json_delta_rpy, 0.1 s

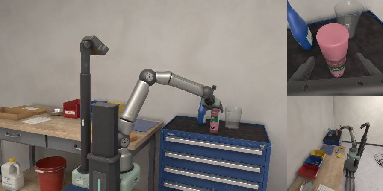R 512 -456 1119, 78 -18 -60, -22 -98 0, 92. Base. Camera -1157 -579 1446, 93 35 -15, 35 -93 3

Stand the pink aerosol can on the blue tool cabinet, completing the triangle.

{"arm": {"position": {"x": -14.3, "y": 3.4, "z": 12.1}}}
